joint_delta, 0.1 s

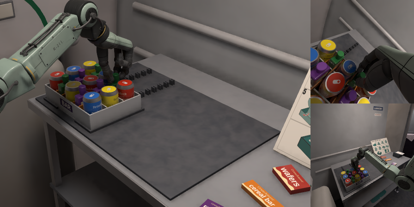R joints 12 6 106 -3 -75 2, 609 -104 969, 0 -3 -100, 97 -25 1, 14, tips 20 39 149, 31 71 150, 8 73 150, -13 51 68. Torso joints 790. Camera -464 -716 1556, 80 36 -49, 40 -91 -1

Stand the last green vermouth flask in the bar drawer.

R500499500500500500501t500499500i500500500m500501500r500500500
